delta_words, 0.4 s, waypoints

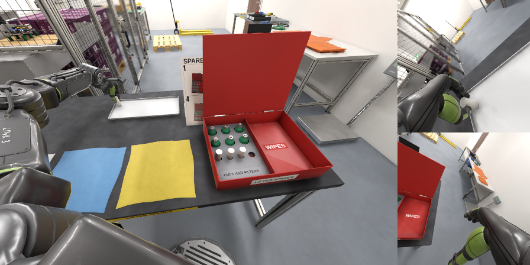R 490 50 201, 0 100 0, 34 0 94, 96, tips 15 -12 123, 21 106 124, 4 106 125, -13 107 122, -28 104 102. L -444 425 666, -15 99 8, 14 10 -99, 16, tips 15 -28 124, 24 -59 125, 6 -59 125, -10 -40 59, -21 -40 54. Base. Head 20 46. Camera 484, 0 72 69, 100 0 0

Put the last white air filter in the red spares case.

R right 0 L right 2 up 54 near 8 tipaway 0 close 15t501488497i499505498m500506498r500499498l500498498 B500500500 E499500
